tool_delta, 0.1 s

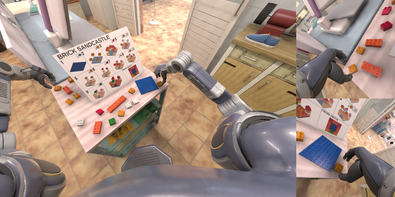R 82 480 457, 0 100 0, -41 0 91, 50, tips 15 13 124, 24 78 125, 6 78 125, -10 40 63, -22 40 58. L -605 474 415, 0 100 0, 25 0 -97, 49, tips 15 -15 124, 24 -78 125, 6 -79 125, -10 -40 66, -22 -39 60. Base. Camera 1389, 0 84 54, 100 0 0

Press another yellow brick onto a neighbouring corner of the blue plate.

R499500500500500500499t500501500i500501500m500501500r500500502l500500501 L500500500500500500499t500500500i500500500m500500500l500500500 B500500500
